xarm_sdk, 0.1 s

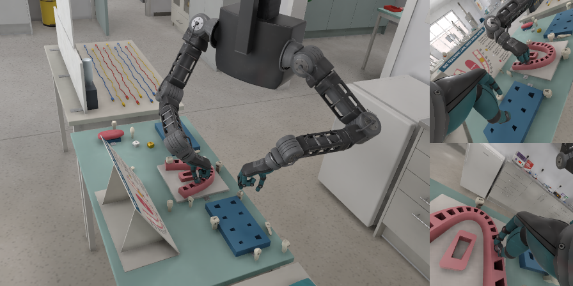R 391 41 62, 0 0 -100, -74 67 1, 0, tips 6 33 125, 26 50 126, 6 44 70, -10 41 63. L 419 280 170, 1 -1 -100, -51 86 -1, 28, tips 15 -17 124, 15 -77 125, 6 -44 74, -10 -40 66. Base. Camera 1443 750 1082, -71 -44 -55, -58 81 9
right.set_servo_cartesian([390.9, 41.0, 62.2, 179.7, 0.0, -132.3])
right.set_gripper_position(0)
right.move_thumb(5.7, 33.0, 125.0)
right.move_index(25.5, 50.3, 125.7)
right.move_middle(6.3, 44.2, 70.4)
right.move_ring(-9.9, 41.1, 62.5)
left.set_servo_cartesian([419.1, 279.7, 170.4, -179.4, 0.4, -149.3])
left.set_gripper_position(249)
left.move_thumb(14.7, -17.0, 124.3)
left.move_index(14.9, -76.7, 125.1)
left.move_middle(6.0, -43.6, 74.5)
left.move_ring(-9.9, -40.1, 65.9)
base.move(0.0, 0.0, 0.0)

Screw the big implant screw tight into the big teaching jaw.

right.set_servo_cartesian([390.3, 40.7, 62.0, 179.7, 0.0, -132.3])
right.move_thumb(14.2, 38.0, 123.5)
right.move_index(21.3, 43.6, 123.4)
right.move_middle(6.3, 44.1, 69.5)
right.move_ring(-9.9, 41.1, 61.7)
left.set_servo_cartesian([418.8, 279.6, 170.3, -179.4, 0.4, -149.3])
left.set_gripper_position(252)
left.move_thumb(14.9, -17.0, 124.3)
left.move_index(14.6, -76.1, 125.1)
left.move_middle(6.0, -43.6, 74.6)
left.move_ring(-9.9, -40.0, 66.2)
